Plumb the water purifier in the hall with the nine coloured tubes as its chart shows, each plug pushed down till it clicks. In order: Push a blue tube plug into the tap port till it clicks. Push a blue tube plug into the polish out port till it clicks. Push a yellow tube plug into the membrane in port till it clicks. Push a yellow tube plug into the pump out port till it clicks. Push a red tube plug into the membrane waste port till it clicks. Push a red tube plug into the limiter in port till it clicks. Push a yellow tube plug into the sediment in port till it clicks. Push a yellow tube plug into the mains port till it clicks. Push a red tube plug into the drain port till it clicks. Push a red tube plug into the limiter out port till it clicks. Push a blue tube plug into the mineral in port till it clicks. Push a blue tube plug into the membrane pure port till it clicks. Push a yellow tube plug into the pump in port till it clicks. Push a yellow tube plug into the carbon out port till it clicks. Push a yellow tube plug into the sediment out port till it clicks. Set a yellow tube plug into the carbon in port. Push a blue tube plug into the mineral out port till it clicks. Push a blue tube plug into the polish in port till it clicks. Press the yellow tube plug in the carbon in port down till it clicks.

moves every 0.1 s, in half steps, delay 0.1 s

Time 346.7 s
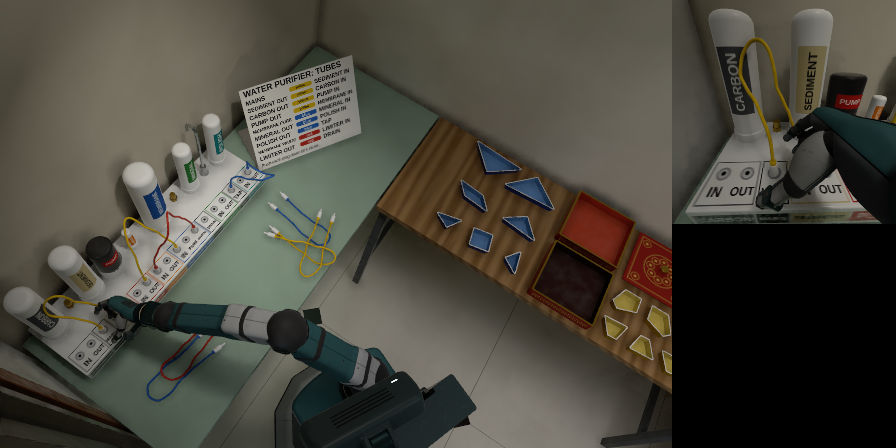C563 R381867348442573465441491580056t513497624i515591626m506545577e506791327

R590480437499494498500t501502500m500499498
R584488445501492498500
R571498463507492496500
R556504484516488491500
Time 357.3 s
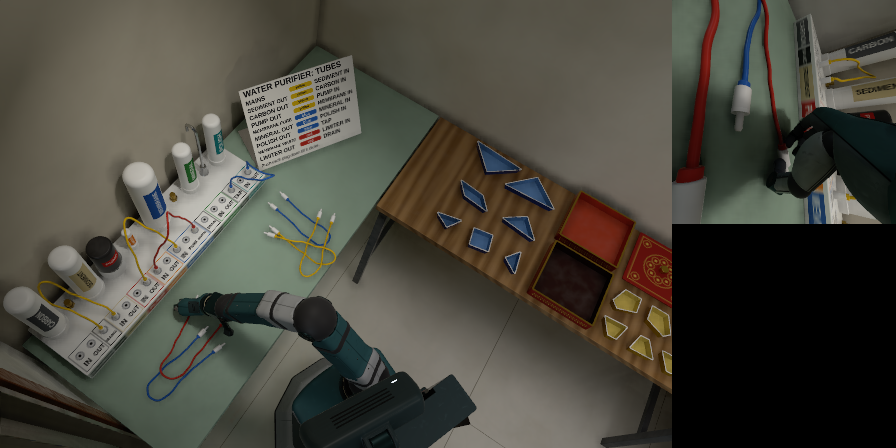C563 R434895375492587549401500485009t518530606i517565608m506544574e520783333

Ri501495500
Rt500501500i500495500
Rt500502500i501495500
Rt500499500i500499500
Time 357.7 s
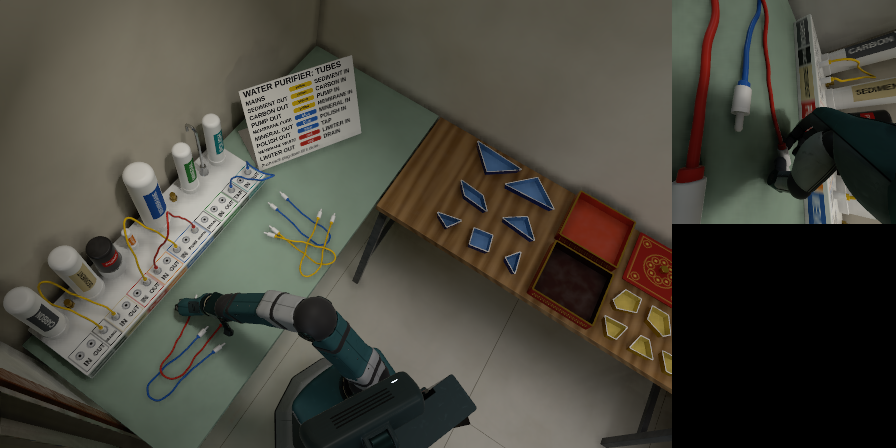C563 R434895375492587549401500485006t518531606i518561608m506543574e520783333

Rt501506497i501495497m500500498
Rt501512494i502489494m500500497
Rt502516492i503486492m500500497
Rt502512494i502490495m500500497
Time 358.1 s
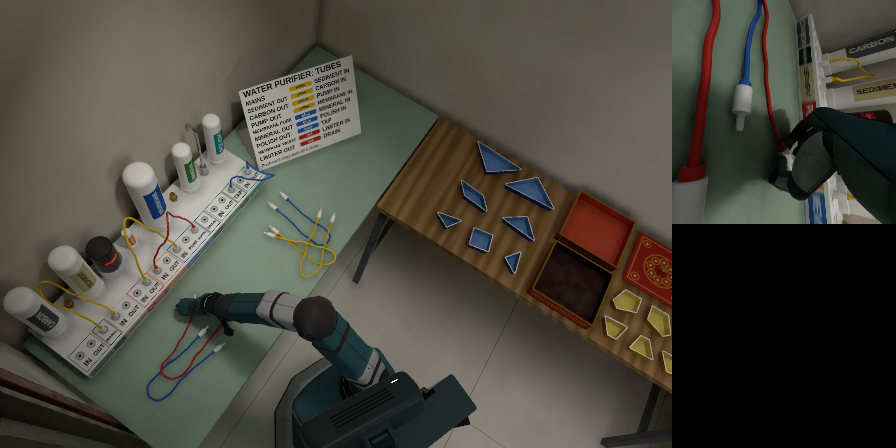C563 R434895375493587548401500485003t517533605i519558606m506543572e520783333

Rt501509496i501492497m500500497
Rt501506498i501494499m500500497
Ri501494498m500500497
Rt501508496i501492497m500500497
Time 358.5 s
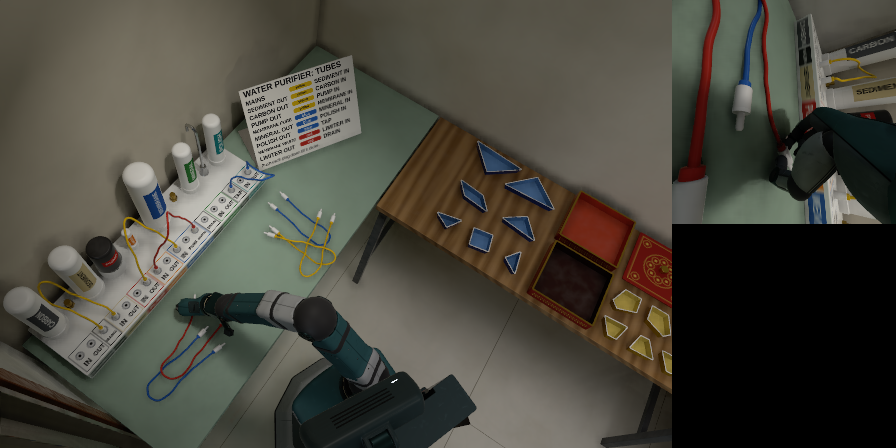C563 R434895375493587548401500485002t517534606i518558607m506544568e520783333

Rt502510495i502490495m500500497
Rt502512494i502489494m500500497
Rt502513493i503487493
Rt502515492i503486492m500501498
hold
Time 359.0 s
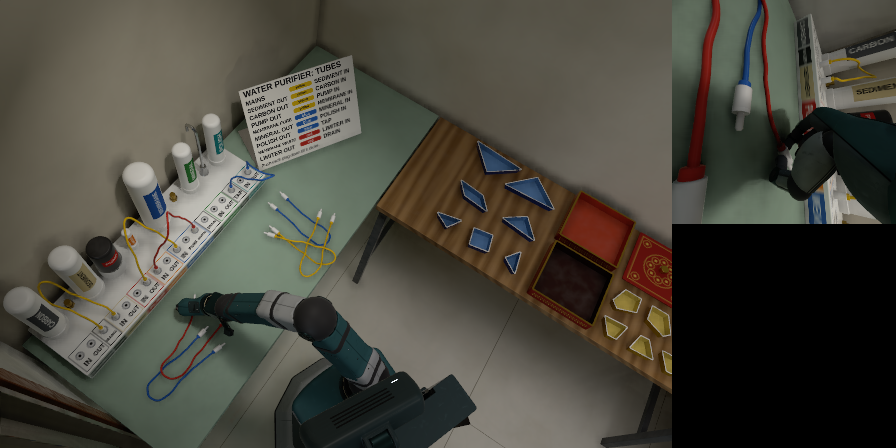C563 R434895375493587548401500485002t518534606i518558607m506544564e520783333

Rm500501499
hold
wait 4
Rm499498504
Rm499499506
